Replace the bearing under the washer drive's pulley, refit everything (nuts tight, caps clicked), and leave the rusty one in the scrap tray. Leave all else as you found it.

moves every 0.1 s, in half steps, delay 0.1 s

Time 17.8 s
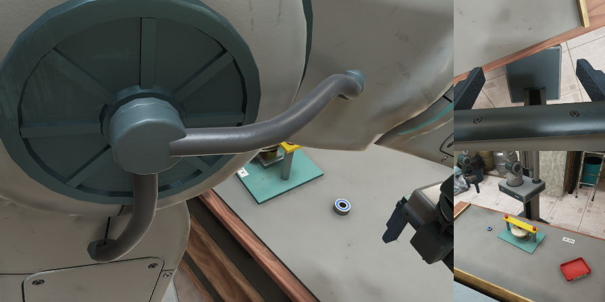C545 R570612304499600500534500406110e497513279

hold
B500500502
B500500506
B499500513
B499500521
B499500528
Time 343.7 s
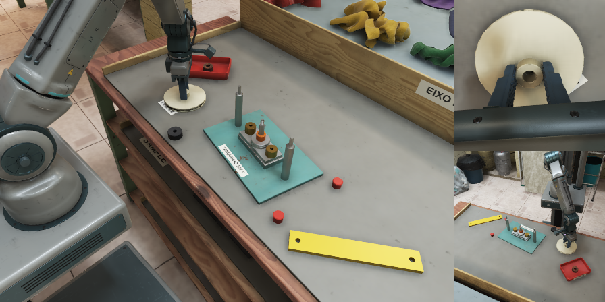C545 R473659474500600500495500400031e463540411

hold
hold
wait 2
R499480498
R499458498e497480476
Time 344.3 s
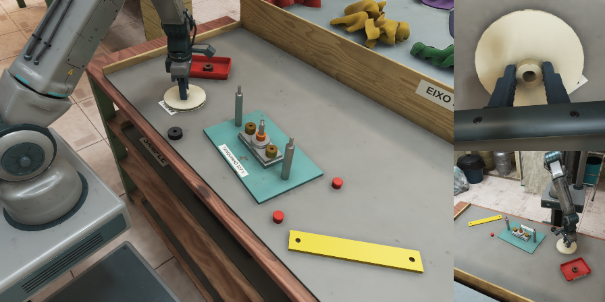C545 R473659474500600500495500400031e463540411

R501432498502498501500
R505418496501496502500
R514416485500492500500
R525422472500484500500
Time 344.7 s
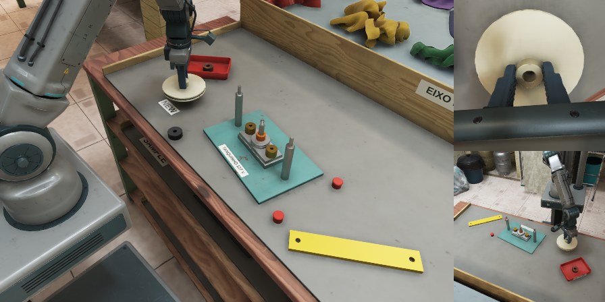C545 R473646473500600500497500400031e461534405

R542434452500476500500
R551442441500468500500
R558446435500464500500
R561446432499462498500e504480434
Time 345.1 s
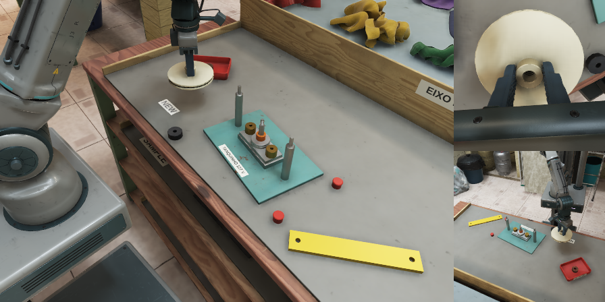C545 R483630463500600501517501401031e459526389

R563446429499462498500
R563446429498462501500
R561446430498462501500
R559448432500462500500
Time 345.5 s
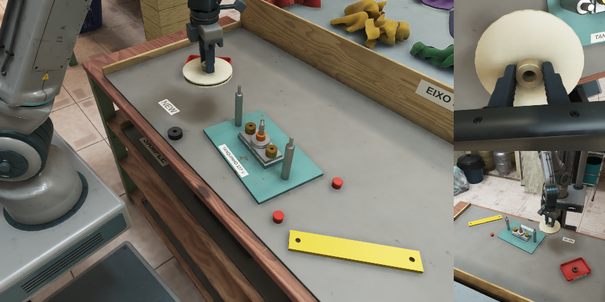C545 R494620450500600500541500409031e459523379

R555456440499466498500
R547472449499470498500
R537506462500478500500e517508474
R525536472500486500500e528516483
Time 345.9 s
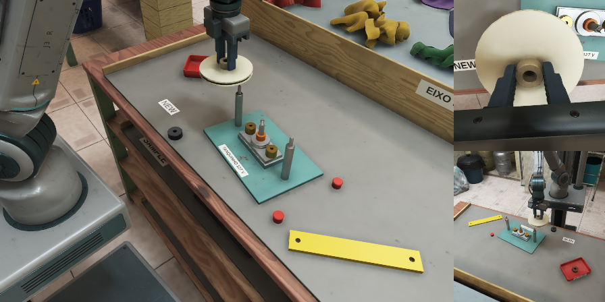C545 R506611437500600500563500422031e458521370

R513548486498492501500
R503542495
R498524501
R500508500
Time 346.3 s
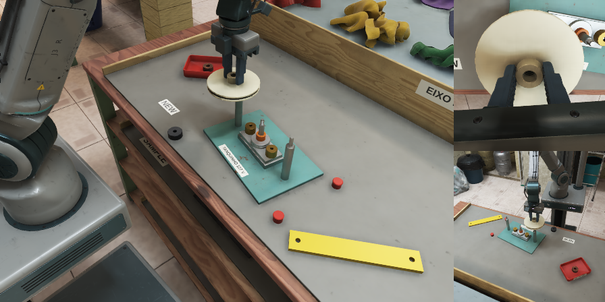C545 R509619433500600499568500427031e463524368

hold
hold
R513502486
R528504473
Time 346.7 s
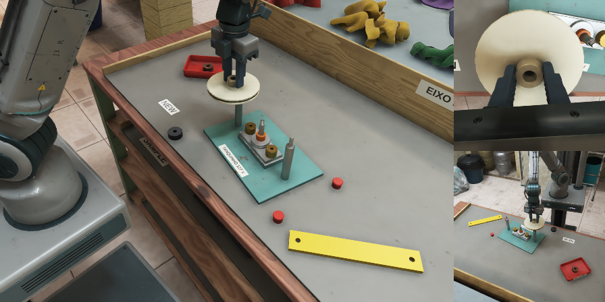C545 R509621433500600500568500427031e464524368

R539506461
R542508458
R541508457
R543508456
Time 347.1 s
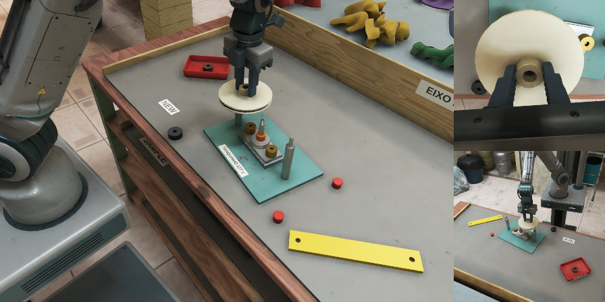C545 R519623423500600500568500427031e467526364

R542508458
R537510464e517514478
R524514476
R514522485
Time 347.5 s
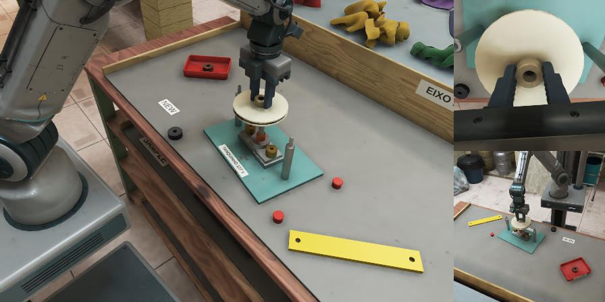C545 R526625416499600500568500427031e469528361

R505526494
R500526500
R500526500
R500528500
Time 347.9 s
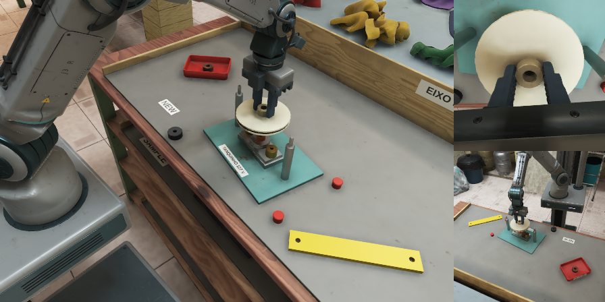C545 R527630415500600500568500427031e472530360

R500530500
R498530501
R500532500
R500534500
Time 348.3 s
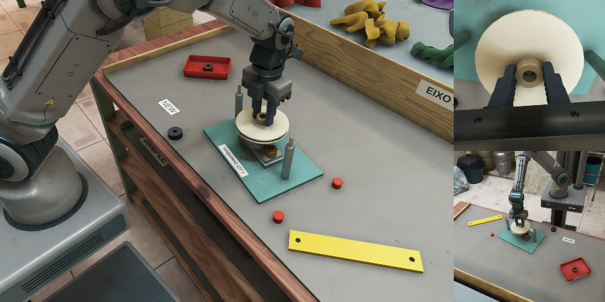C545 R527637415500600500568500427031e475533361

R500528500
R502522499
R500512500
hold
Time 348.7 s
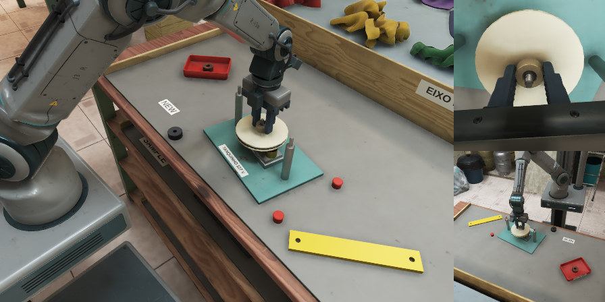C545 R527642415500600500568500427031e477535362

hold
R500504500500500500510
R500504500500500500508
hold
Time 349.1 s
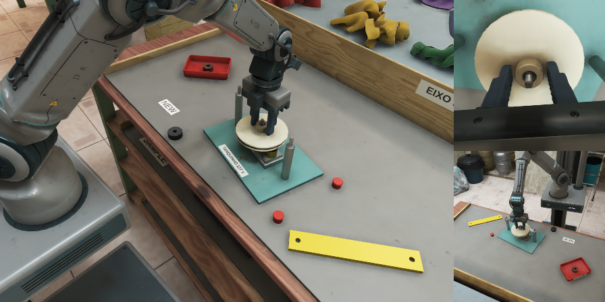C545 R527643415500600500568500427040e478535362

hold
R500486500
R500466500e486488489
R496446501502498499500e477480486
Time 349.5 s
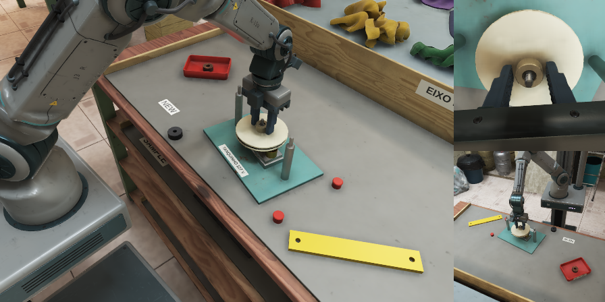C545 R527641415500600500568500427039e477535362

R490434501500496500500e469474488
R475444507500486500513
R452472514500472500500
R430504518500462500500
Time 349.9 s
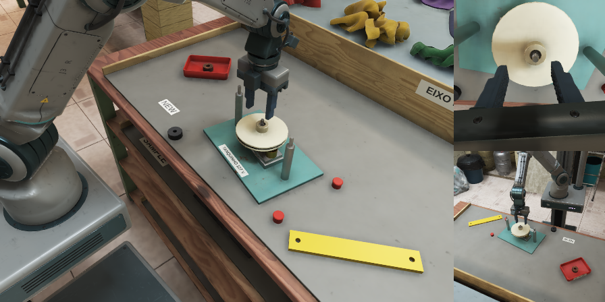C545 R522629417500600500576500435052e470529360

R417526522500454500500
R409538525500448500500
R406542528500446500500
R402542529500444500500e499498511
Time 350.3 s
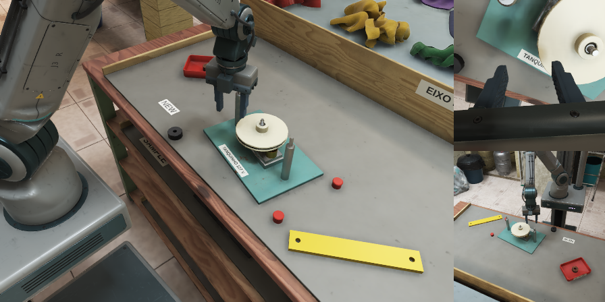C545 R505635421500600500592500462052e466526360

R400542527500444500500e504502513
R400542527501444502500
R402542529501444502500
R412540526500450500500
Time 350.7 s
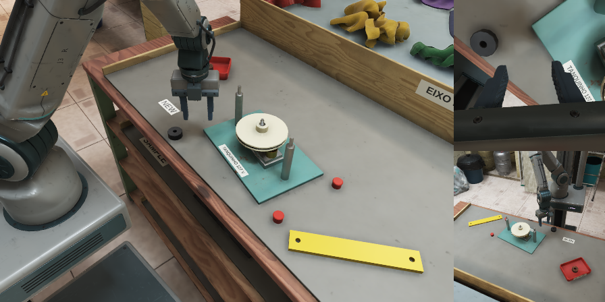C545 R481646428500600500600500508052e467526366

R427534520500460500500
R446532514500470500500
R469534507500482500500
R487528504
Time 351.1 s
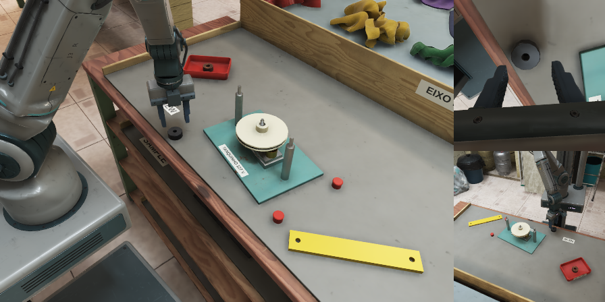C545 R470652431500600500595500530052e468527372

R496514501501498502500
hold
R502498499500500500500
hold
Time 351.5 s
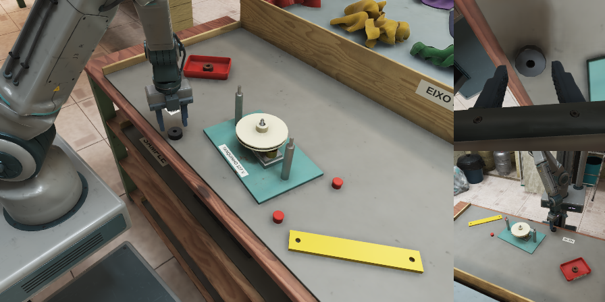C545 R469655431500600500595500532052e470529374

hold
R500500500
R500508500
R501522502
R502530501e520520517
